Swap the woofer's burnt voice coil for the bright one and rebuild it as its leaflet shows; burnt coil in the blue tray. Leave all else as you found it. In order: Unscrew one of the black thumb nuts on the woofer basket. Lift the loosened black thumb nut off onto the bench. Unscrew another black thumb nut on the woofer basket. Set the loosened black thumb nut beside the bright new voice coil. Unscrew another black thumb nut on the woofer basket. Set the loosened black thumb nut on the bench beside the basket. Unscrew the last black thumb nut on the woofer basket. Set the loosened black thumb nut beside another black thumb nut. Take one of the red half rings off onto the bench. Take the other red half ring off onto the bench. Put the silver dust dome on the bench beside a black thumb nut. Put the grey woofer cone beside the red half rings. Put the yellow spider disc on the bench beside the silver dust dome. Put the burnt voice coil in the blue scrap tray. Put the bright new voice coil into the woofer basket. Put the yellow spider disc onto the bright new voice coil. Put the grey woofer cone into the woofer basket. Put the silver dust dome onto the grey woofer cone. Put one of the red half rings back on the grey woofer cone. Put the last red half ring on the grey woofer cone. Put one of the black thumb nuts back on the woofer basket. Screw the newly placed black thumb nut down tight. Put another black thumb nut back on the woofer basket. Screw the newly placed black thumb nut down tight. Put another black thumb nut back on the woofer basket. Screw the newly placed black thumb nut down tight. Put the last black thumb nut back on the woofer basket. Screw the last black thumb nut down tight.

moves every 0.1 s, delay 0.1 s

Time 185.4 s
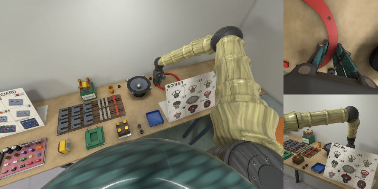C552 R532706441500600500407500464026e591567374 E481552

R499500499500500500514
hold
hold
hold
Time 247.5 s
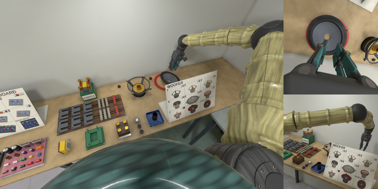C552 R561667450484598494408483465025e620556359 E481552

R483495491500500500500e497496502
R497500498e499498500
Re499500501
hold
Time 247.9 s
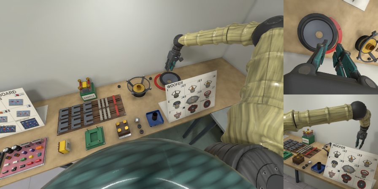C552 R554665447484599494408483465025e619552359 E481552

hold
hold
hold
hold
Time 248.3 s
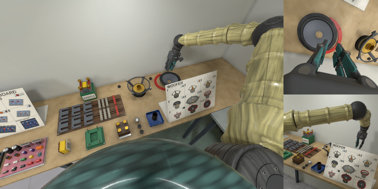C552 R555665447484599494408483465025e619553359 E481552

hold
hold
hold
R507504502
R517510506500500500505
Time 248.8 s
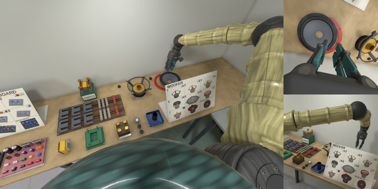C552 R555665447484598494408483465025e619553359 E481552

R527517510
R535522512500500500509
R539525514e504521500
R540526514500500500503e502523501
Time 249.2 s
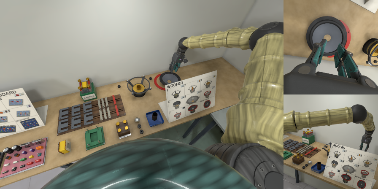C552 R568674452484598493408482465035e620557359 E481552

R538527513e499522502
R533525512e497520503
R523520509e497518503
R513515505
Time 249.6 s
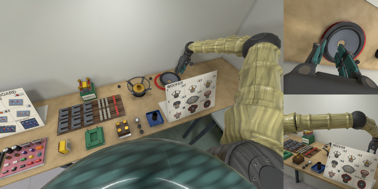C552 R584686458483598493408482465038e619570360 E481552

R505508501
hold
hold
hold
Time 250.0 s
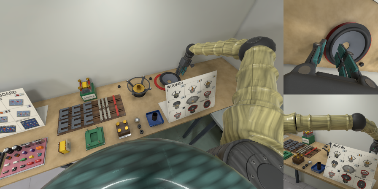C552 R586689459483598493408482465038e619571361 E481552

R499505500
R497513500
R496518499
R495518499501500500500
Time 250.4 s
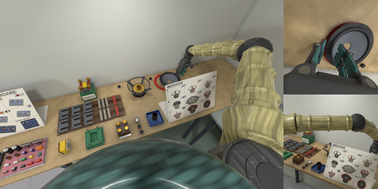C552 R585694459484598493408482465038e617574362 E481552

R496514498
R498508498
R499504499
hold
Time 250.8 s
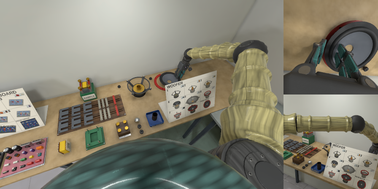C552 R584698458483598494408482465038e616576363 E481552

hold
R500498499500500499487
hold
R499499500500500500500
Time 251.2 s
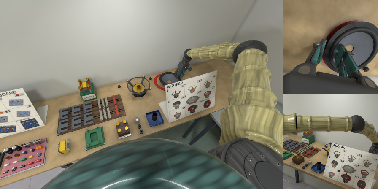C552 R584698458484599494408483465038e615576363 E481552

hold
hold
hold
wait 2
R499489499
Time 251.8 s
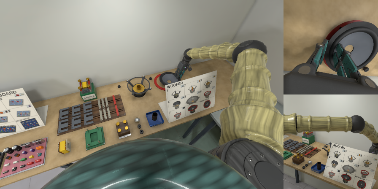C552 R584698458484598494408483465028e615576363 E481552

R498478499
R494465497e510480494
R488457494e513476491
R478456490e512473490
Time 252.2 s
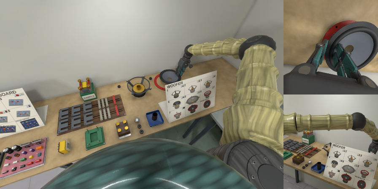C552 R581685457484599495408483465028e620567360 E481552

R469460486
R462468483
R457474481
R454479479e497482499
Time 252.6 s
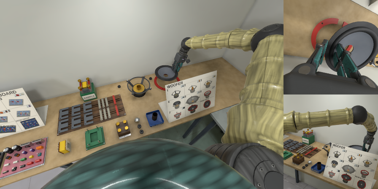C552 R569672451484599495408483465028e622559358 E481552

R453480480e496486500
R454481480
R454481480
R454482479e489486504
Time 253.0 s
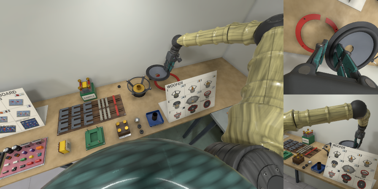C552 R549663442484599494408483465028e619551358 E481552

R453482479
R454483479
R454484480e484487506
R457490481
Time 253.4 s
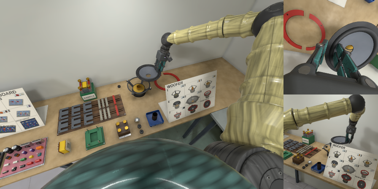C552 R529656433485599494408484465028e613543360 E481552

R462497483
R470510487
R478520490
R487522494500500501500e492511507
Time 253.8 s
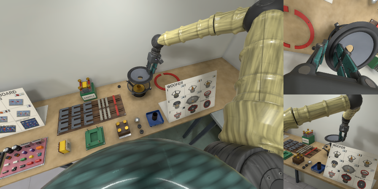C552 R514657426485599494408483465028e605540364 E481552

R496518498
R500510499
hold
hold
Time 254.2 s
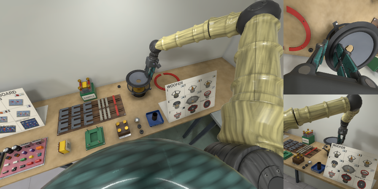C552 R511664425484598494408483465028e602543366 E481552

hold
R499507499
R499515500
R499522500
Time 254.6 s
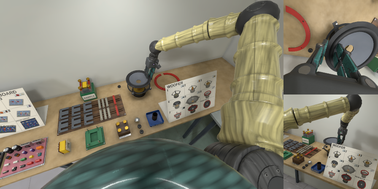C552 R511666425484599494408483465028e601544367 E481552

R499525500e495514505
R500522499e497513504
R500514500e497508503
R500506500e499503501
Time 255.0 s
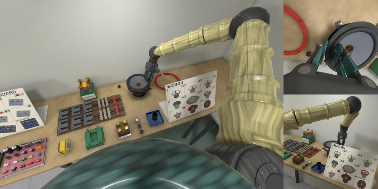C552 R511676425484598494408483465028e599549368 E481552

Re501502500
hold
R500499499
R500500499
R500501499
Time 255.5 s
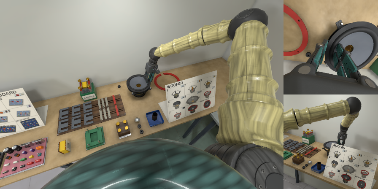C552 R511677425484599494408483465028e599550369 E481552

R501502499
R501503499
R500504500
R499505500
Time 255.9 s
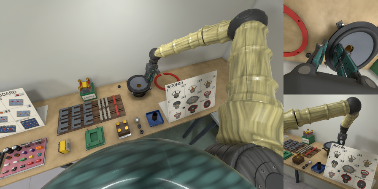C552 R512678425484599494408483465028e599551369 E481552

R499504500
R500504499
R500504499
R499504500
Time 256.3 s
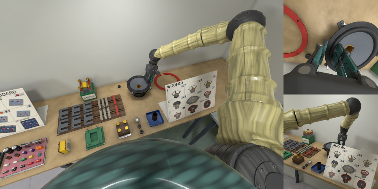C552 R512680425484599494408483465028e598552369 E481552

R499504500
R499504500
R500504499
R500499499
